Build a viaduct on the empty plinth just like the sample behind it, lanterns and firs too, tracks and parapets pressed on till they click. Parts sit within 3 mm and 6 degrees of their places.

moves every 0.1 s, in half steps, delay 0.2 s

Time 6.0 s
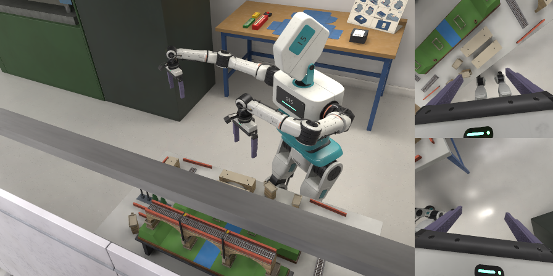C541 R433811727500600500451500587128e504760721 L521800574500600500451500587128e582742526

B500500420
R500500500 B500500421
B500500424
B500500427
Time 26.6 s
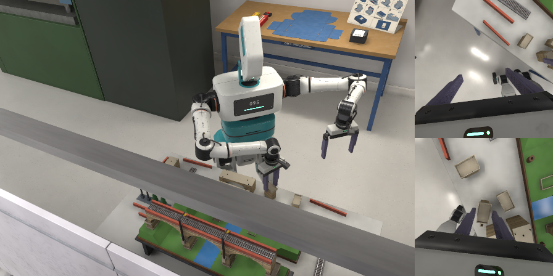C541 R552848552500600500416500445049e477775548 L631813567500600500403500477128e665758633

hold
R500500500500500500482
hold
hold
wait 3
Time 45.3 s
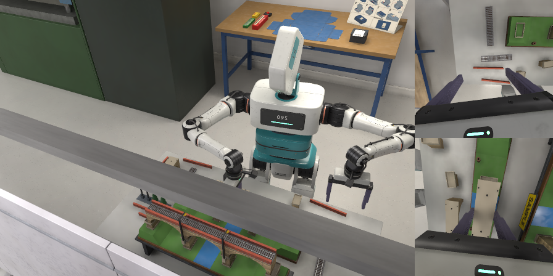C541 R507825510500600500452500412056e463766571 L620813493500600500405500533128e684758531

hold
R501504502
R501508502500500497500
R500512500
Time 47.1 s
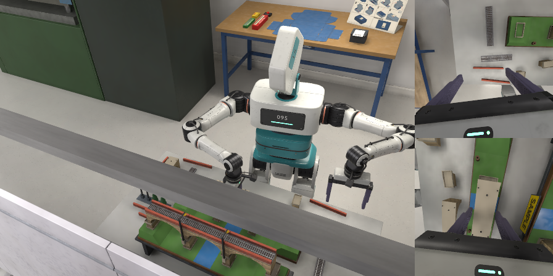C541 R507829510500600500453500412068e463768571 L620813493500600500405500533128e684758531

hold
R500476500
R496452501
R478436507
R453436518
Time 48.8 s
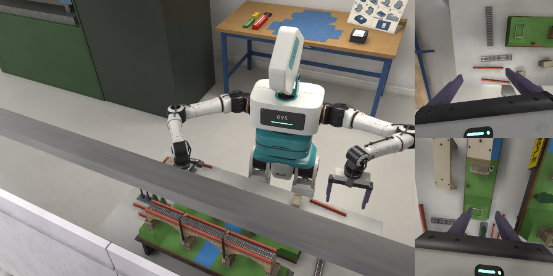C541 R450826531501600499451500413068e443768605 L620813493500600500405500533128e684758531

R407532533501502502500
R413534531
R428540527
R446542521
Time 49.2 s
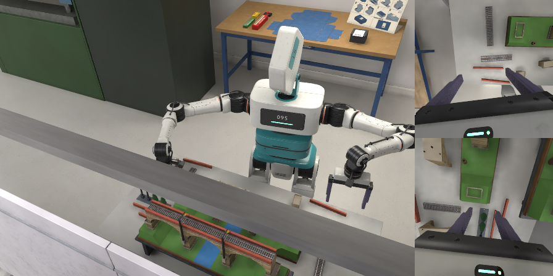C541 R429833539501600500451500413068e441770613 L620813493500600500405500533128e684758531

R467540513
R482532506
R494518502
hold
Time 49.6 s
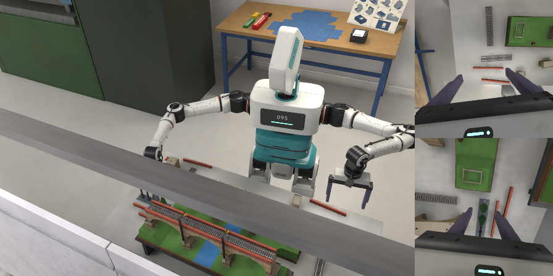C541 R419842543500600500451500413068e441772615 L620813493500600500405500533128e684758531

hold
hold
R498518501499504498471
R500538503
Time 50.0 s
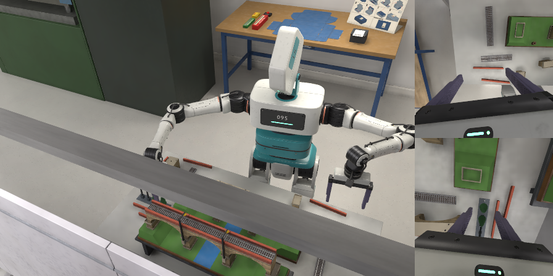C541 R419843543500600500451500413068e441773615 L620813493500600500405500533128e684758531

R500546503e500508497
R500542500500502500500e501504494
R500534500
R500526500
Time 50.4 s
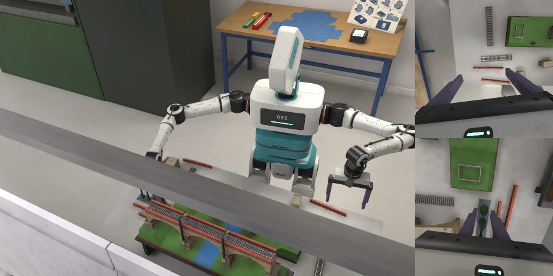C541 R418850544501600500449500414039e441775615 L620813493500600500405500533128e684758531

R500514500
hold
hold
R500500500500500500497
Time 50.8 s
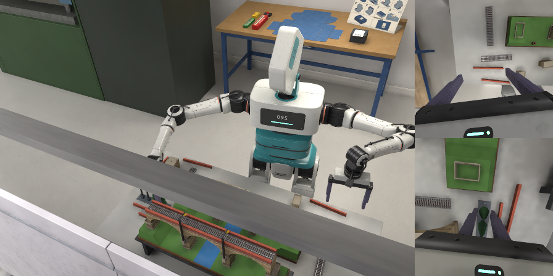C541 R418855544501600500448500414039e441776614 L620813493500600500405500533128e684758531

hold
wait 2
R500500500500500500497
hold
R500500500500500500497
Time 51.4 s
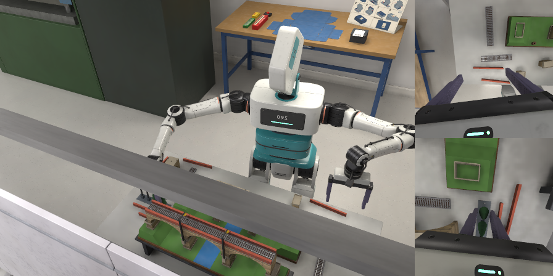C541 R418855544501600500448500414033e441776614 L620813493500600500405500533128e684758531

hold
R500500500500500500497
hold
R500500500500500500497
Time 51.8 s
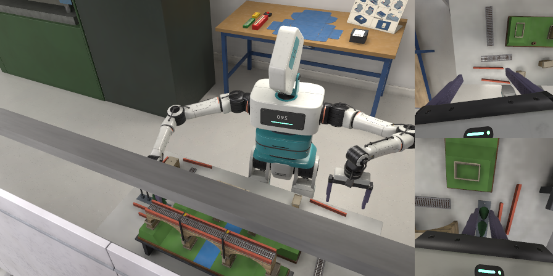C541 R418855544501600500448500414027e441776614 L620813493500600500405500533128e684758531

hold
R500500500500500500497
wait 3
R500478500
R501454502
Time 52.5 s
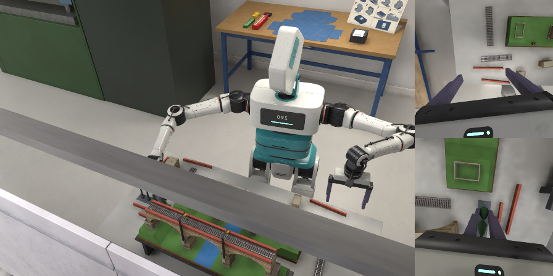C541 R418855544501600500448500414025e441776614 L620813493500600500405500533128e684758531

R506434501
R515422504
R536420508
R558426516
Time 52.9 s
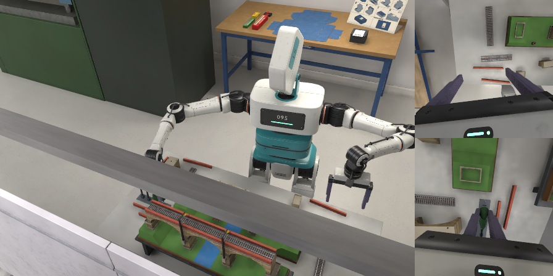C541 R419844544501600499448500414025e441773616 L620813493500600500405500533128e684758531

R580446522
R593470527
R601490527
R603498527
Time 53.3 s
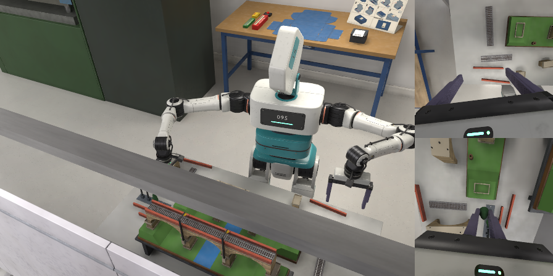C541 R434830548500600499448499414025e440769622 L620813493500600500405500533128e684758531

R605502529
R605504529
R602504528
R603504527e499496488
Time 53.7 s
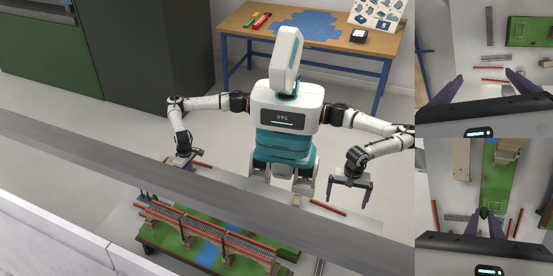C541 R456830554500600499448499414025e440769627 L620813493500600500405500533128e684758531

R605504526e499496476
R605502523e501498462
R607504512e504500442
R606502497e510498420
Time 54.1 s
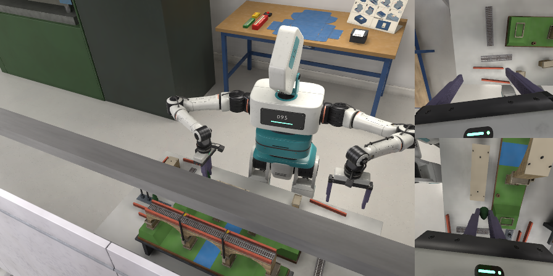C541 R478830559500600499448499414025e440769625 L620813493500600500405500533128e684758531

R601502478e519498400
R595502460e530500387
R588502443e541500386
R579502432500500500500e550500394
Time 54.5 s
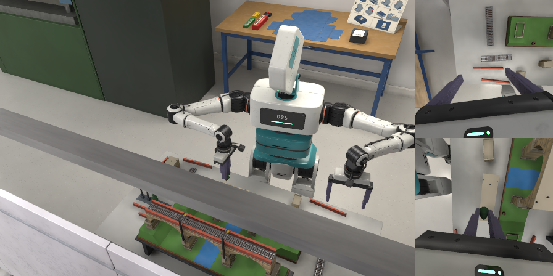C541 R501831557500600500448500414025e442769608 L620813493500600500405500533128e684758531

R572502423e555500400
R568502421e560500414
R567502419e560498424
R566502418e567496429
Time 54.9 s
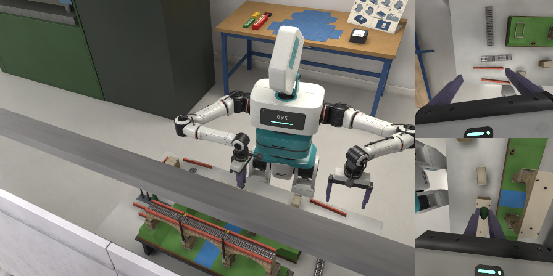C541 R518831541499600501448500414025e453769583 L620812493500600500405500533128e684758531

R567500416
R566502418
R564504419
R562510420
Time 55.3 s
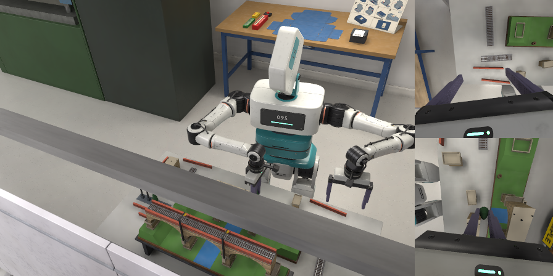C541 R533831524500600501448501415025e469768566 L620813493500600500405500533128e683758531

R557520426
R550532434
R537546449
R525552466
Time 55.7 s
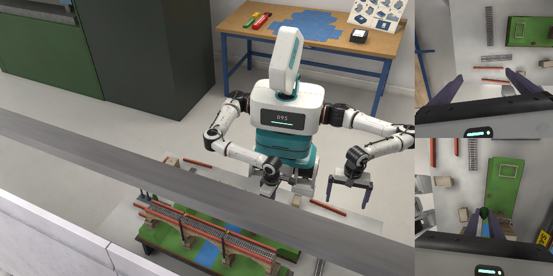C541 R546835507500600501448501415025e487769555 L620813493500600500405500533128e683758531

R511546482
R504536492
R499518496
R499506498
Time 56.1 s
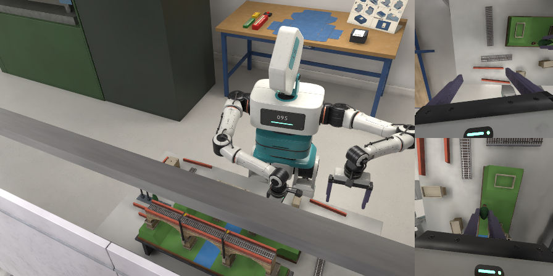C541 R551845501500600501448500414025e497774552 L620813493500600500405500533128e684758531

hold
hold
R500504500
R500510500
R500514500
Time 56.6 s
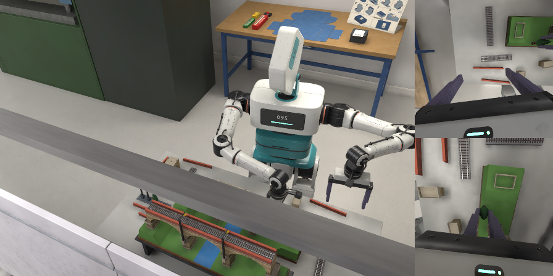C541 R551846501500600500448500414025e497775552 L620813493500600500405500533128e684758531

R500516500
R500520500
R500522500
R500516500
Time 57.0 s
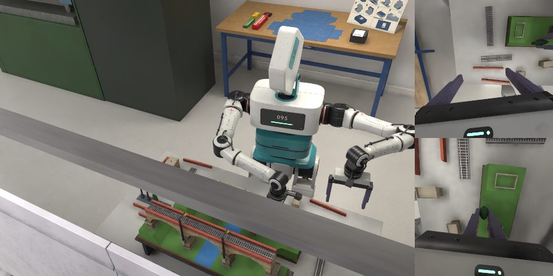C541 R551848501500600500448500414025e497776552 L620813493500600500405500533128e684758531

hold
hold
R500502500500500500515
hold
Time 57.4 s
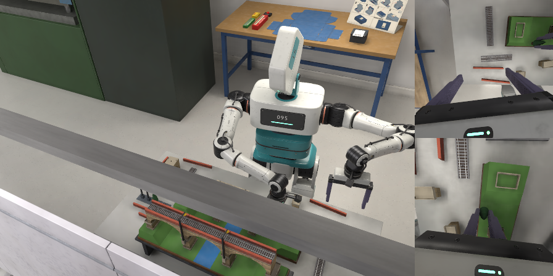C541 R551852501500600500448500414025e497778552 L620813493500600500405500533128e684758531

hold
hold
hold
hold
hold
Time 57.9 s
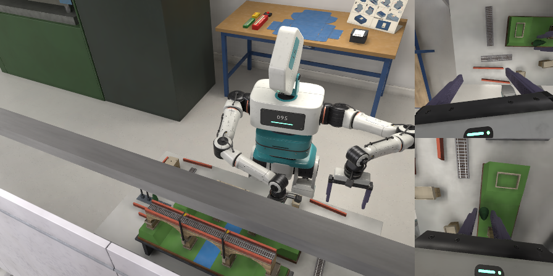C541 R551852501500600500448500414040e497778552 L620813493500600500405500533128e684758531

hold
hold
hold
hold
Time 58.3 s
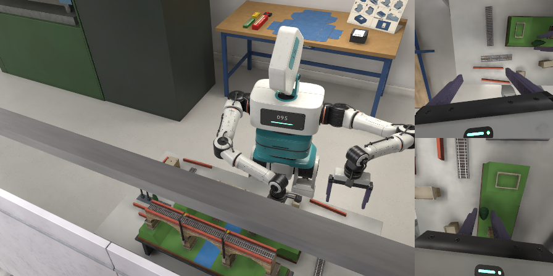C541 R551852501500600500448500414040e497778552 L620813493500600500405500533128e684758531

R500476500500500500509
R500454500
R500444500
R500440503
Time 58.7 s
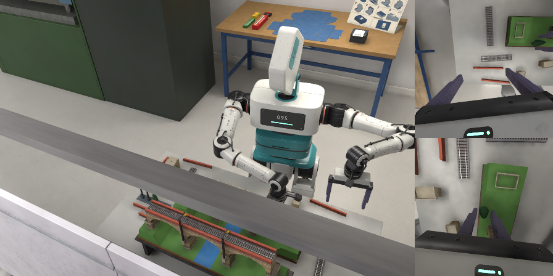C541 R551849500500600500448500414040e497777552 L620813493500600500405500533128e684758531

R503422510500498500500
R508412524500496500500
R520442553500492500500
R526486581502486499500
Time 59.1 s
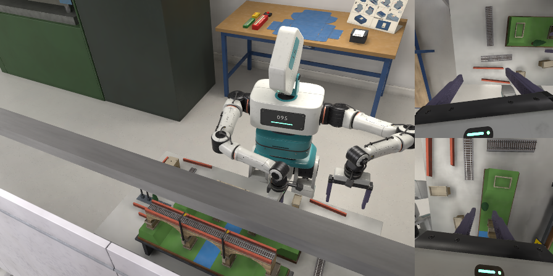C541 R552833502500600499449499414049e496770552 L620813493500600500405500533128e684758531

R512524592503484500500
R490546593503484500500
R463556583503486500500
R445556570502486499500
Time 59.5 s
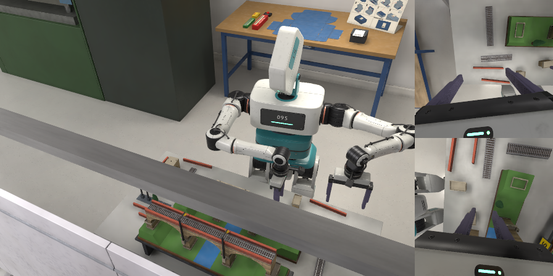C541 R555832519500600499458499409049e490767554 L620813493500600500405500533128e684758531

R447558553502488499500
R462556536503492500500
R479548519
R492536509
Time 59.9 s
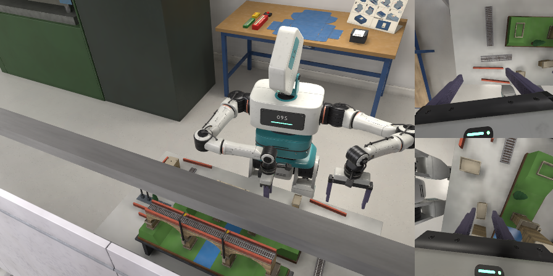C541 R545844533501600499467499406049e476774561 L620813493500600500405500533128e684758531

R495520504
hold
R500500500
hold
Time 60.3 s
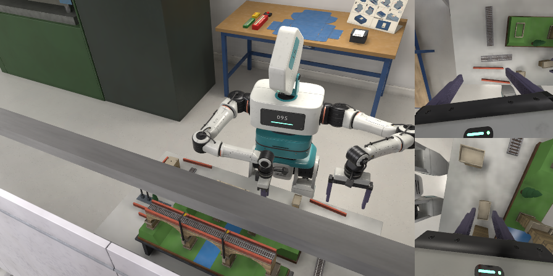C541 R543850535500600500468500405049e473778563 L620813493500600500405500533128e684758531

R500502500
R500516500
R500530500
R500530500
R502522499
R502512499
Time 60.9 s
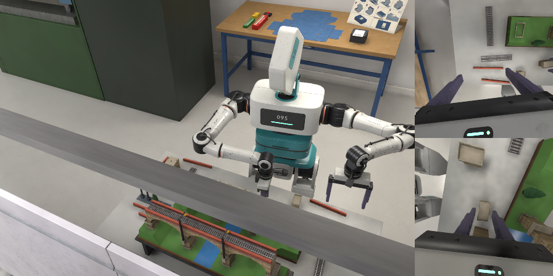C541 R543854535500600500468500405049e474779563 L620813493500600500405500533128e684758531

R500504500
hold
hold
R500500500498498501482
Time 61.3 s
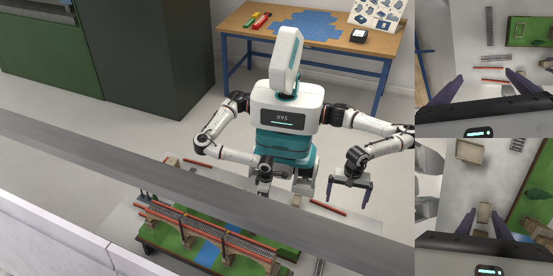C541 R543857535500600500468500405049e474781563 L620813493500600500405500533128e684758531

hold
R500500500500500500500
hold
hold
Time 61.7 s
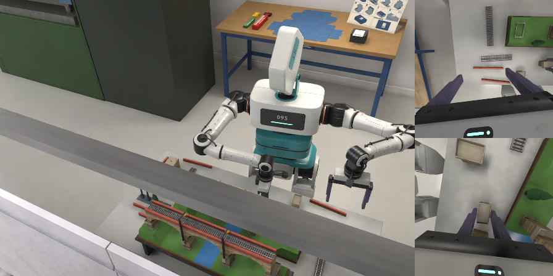C541 R543857535500600500469500405037e474781563 L620813493500600500405500533128e684758531

hold
R500500500500500500494
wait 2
R500470500
R498438501
R490414503500506500500
R476406508500512500500
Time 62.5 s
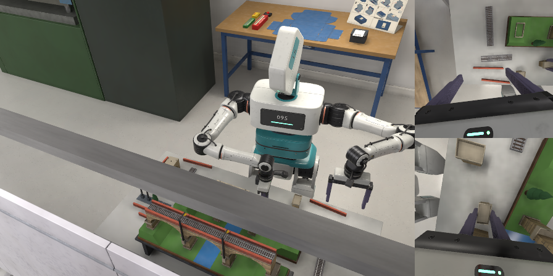C541 R543854535500600500468500405036e474780563 L620813493500600500405500533128e684758531

R455416517500524500500
R434434522503536500500
R416458528503544500500
R406478531501550502500
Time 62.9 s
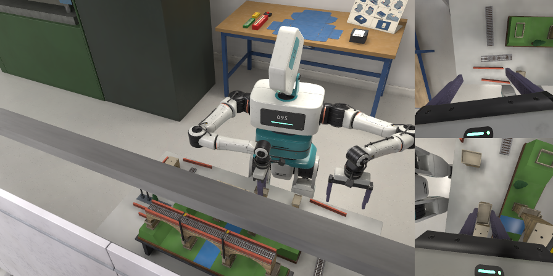C541 R537835537500600499459499409036e468770567 L620813493500600500405500533128e684758531

R401494532500552500500
R402502529500552500500
R399506526501554502500e449498589
R399506519501554502500e458498587
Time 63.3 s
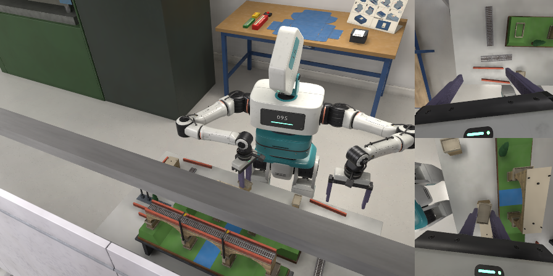C541 R518829543501600499429500430036e453768583 L620813493500600500405500533128e684758531

R398504512501554502500e466500584
R396504506501554502500
R395504497501552502500
R396504491501552502500
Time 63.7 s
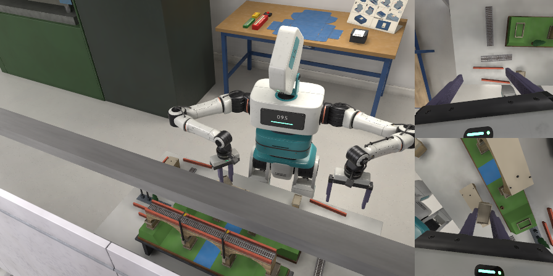C541 R495830548500600499406500465036e443768603 L620813493500600500405500533128e684758531

R398506487501552502500
R399506483498552501500
R403510481498550501500
R410514481500546503500
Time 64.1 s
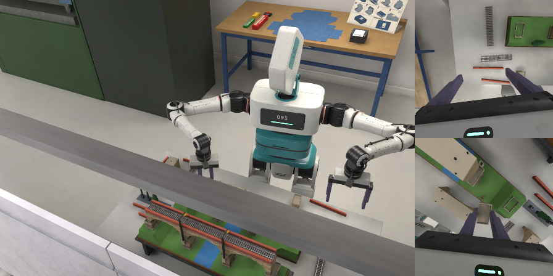C541 R472831547500600501400500505036e441769614 L620813493500600500405500533128e684758531

R424524485500538503500
R442530489500530503500
R464530492498520501500
R484526495498508501500
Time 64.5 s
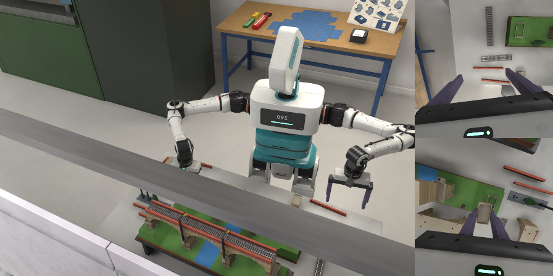C541 R453835543500600500408500539036e440770617 L620813493500600500405500533128e684758531

R494516499
R500506500500500500500
hold
hold
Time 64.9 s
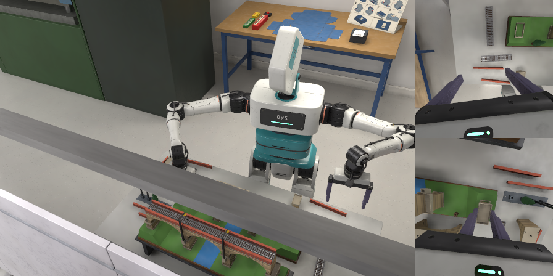C541 R447840542500600500412500547036e440772617 L620813493500600500405500533128e684758531

R500504500
R498508501
R498512501
R500514500
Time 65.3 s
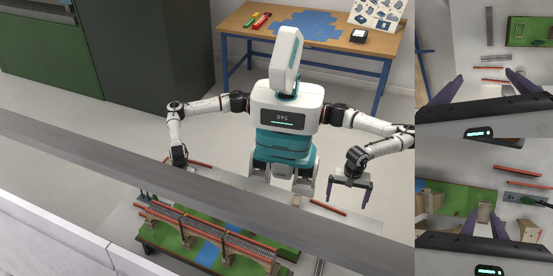C541 R447841542500600500412500547036e440772617 L620813493500600500405500533128e684758531

R500514500
R500512500
R500508500
hold
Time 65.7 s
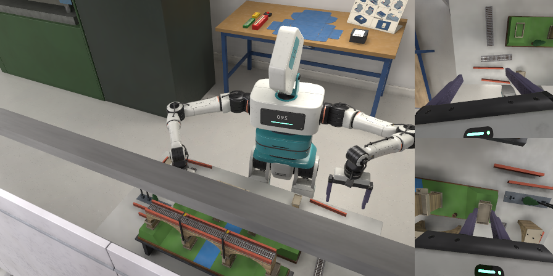C541 R447844542500600500412500547036e440773617 L620813493500600500405500533128e684758531

hold
R500502500498500501513
Re498490501
R500502500500500500500
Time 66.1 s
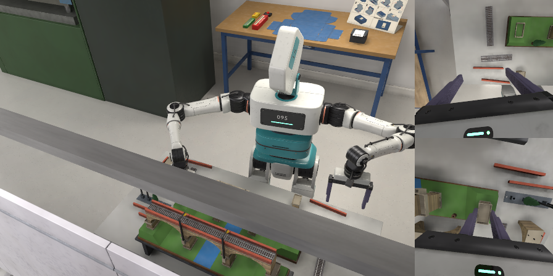C541 R447845542500600500412500547036e440773617 L620813493500600500405500533128e684758531

hold
hold
hold
hold
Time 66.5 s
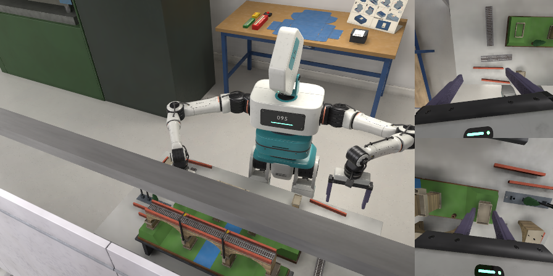C541 R447845542500600500412500547049e440772617 L620813493500600500405500533128e684759531

hold
R498478501 L481518522
R491458502500494500500 L461536545500502500500
R468452504500476500500 L446548558500504500500
R443458511500458500500 L440554566500504500500e481500482
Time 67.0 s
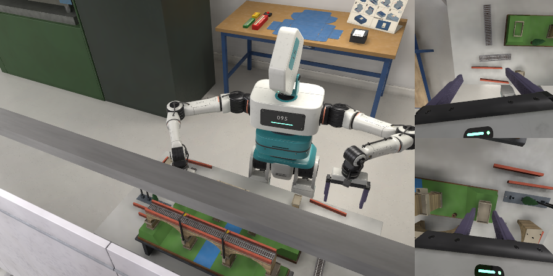C541 R447842542499600500411500546049e440771617 L617815497500600500405500533128e683759531

R427474513500446500500 L436556568500504500500e471502475
R420488513500440500500 L435556570501504502500
R420498513500438500500 L436556571501504502500
R421504515501440502500 L438556570
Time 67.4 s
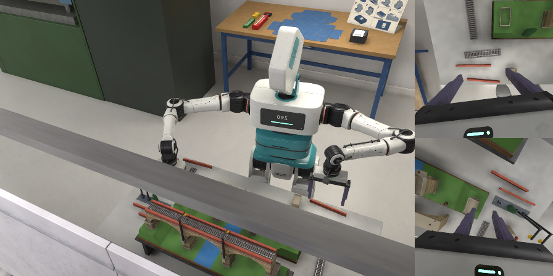C541 R434834545500600499401500515049e440769620 L604827511501600499407501535128e678760526

R424510515501442502500 L438556567501504502500
R428516512500444500500 L441554565
R439524509500452500500 L450550556501504502500e435516471
R452528509500462503500 L459546546
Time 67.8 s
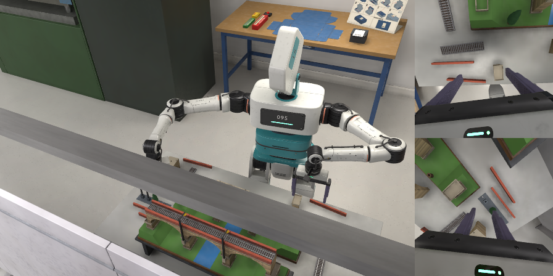C541 R419835547500600500403500475049e440769620 L592838525501600500407501538128e666764518

R471530505500476503500 L471536532
R486526501501490502500 L483528518
R494514499 L492516506
R498504501 L498504501
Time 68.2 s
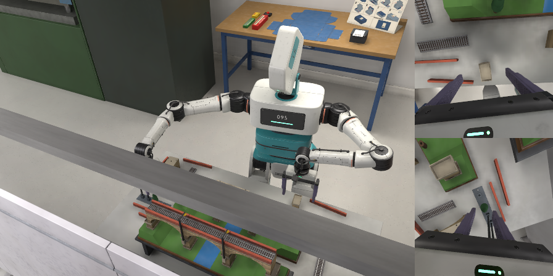C541 R408841549500600500414500449049e440771617 L583848535501600500408501539128e653768513

R501500502498500501500
R500500500
hold
R500504500500500500490 L500500500500500500460
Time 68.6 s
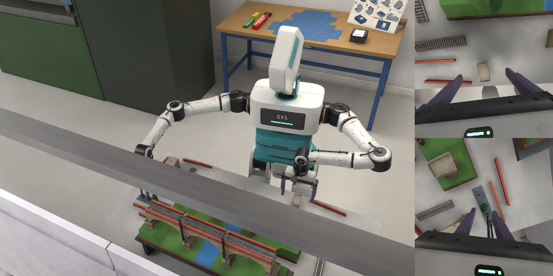C541 R408843549500600500415500448049e440771617 L582850536500600500408500539128e652769512

R500520500500502500500 L500500500500500500460
R500536503499504498500 L500500500500500500460
R500544503
R498542501 L500500500500500500460
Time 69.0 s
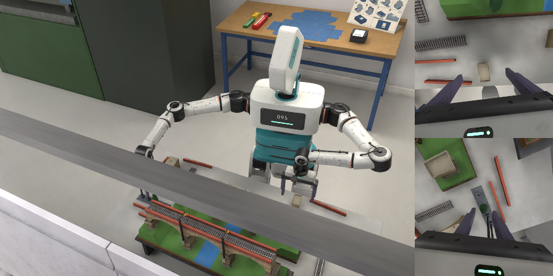C541 R407845549500600500414500448049e440772617 L582850536500600500408500539128e652769512

R500534500 L500500500500500500461
R502524499
R500514500
hold
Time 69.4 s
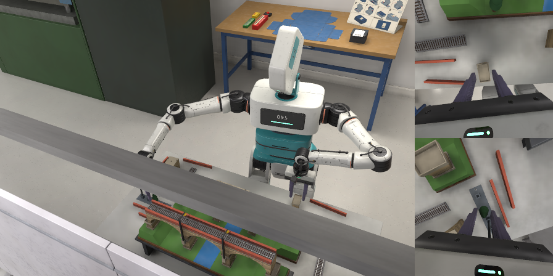C541 R407854550501600500414500449039e441775616 L582850536500600500408500539049e652769512

hold
hold
R499500498500500500497
hold
R502500499
